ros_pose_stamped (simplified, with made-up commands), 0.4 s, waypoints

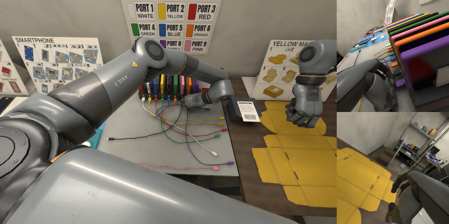R 481 -347 167, 3 -8 -100, -98 -21 -1, 13, tips 17 26 108, 26 67 109, 6 44 75, -13 40 67. L 539 46 10, 26 15 -95, 40 -91 -3, 0, tips 17 -38 108, 24 -50 109, 6 -45 64, -13 -42 57. Base. Head 18 58. Camera 112 21 577, 51 17 -84, 31 -95 0
right_pose: {position: {x: 0.4806, y: -0.3473, z: 0.1670}, orientation: {x: 0.776, y: -0.629, z: 0.039, w: 0.023}}
right_gripper: {position: 0.0129}
right_thumb: {thumb_x: 0.0174, thumb_y: 0.0260, thumb_z: 0.1076}
right_index: {index_x: 0.0258, index_y: 0.0668, index_z: 0.1093}
right_middle: {middle_x: 0.0056, middle_y: 0.0440, middle_z: 0.0751}
right_ring: {ring_x: -0.0131, ring_y: 0.0402, ring_z: 0.0669}
left_pose: {position: {x: 0.5387, y: 0.0455, z: 0.0102}, orientation: {x: -0.967, y: -0.202, z: -0.146, w: 0.045}}
left_gripper: {position: 0.0000}
left_thumb: {thumb_x: 0.0167, thumb_y: -0.0379, thumb_z: 0.1077}
left_index: {index_x: 0.0242, index_y: -0.0503, index_z: 0.1089}
left_middle: {middle_x: 0.0056, middle_y: -0.0447, middle_z: 0.0636}
left_ring: {ring_x: -0.0135, ring_y: -0.0420, ring_z: 0.0568}
base: {forward: 0.0000, left: 0.0000, turn_left: 0.000}
head: {pan: 0.318, tilt: 1.005}

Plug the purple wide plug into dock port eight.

right_pose: {position: {x: 0.4838, y: -0.3470, z: 0.1657}, orientation: {x: 0.776, y: -0.629, z: 0.038, w: 0.024}}
right_gripper: {position: 0.0130}
right_thumb: {thumb_x: 0.0173, thumb_y: 0.0254, thumb_z: 0.1078}
right_index: {index_x: 0.0261, index_y: 0.0665, index_z: 0.1092}
right_middle: {middle_x: 0.0056, middle_y: 0.0436, middle_z: 0.0745}
right_ring: {ring_x: -0.0130, ring_y: 0.0402, ring_z: 0.0665}
left_pose: {position: {x: 0.5417, y: 0.0464, z: 0.0097}, orientation: {x: -0.968, y: -0.198, z: -0.148, w: 0.044}}
left_thumb: {thumb_x: 0.0182, thumb_y: -0.0379, thumb_z: 0.1062}
left_index: {index_x: 0.0247, index_y: -0.0523, index_z: 0.1069}
left_middle: {middle_x: 0.0056, middle_y: -0.0448, middle_z: 0.0677}
left_ring: {ring_x: -0.0135, ring_y: -0.0420, ring_z: 0.0599}
head: {pan: 0.319, tilt: 1.005}
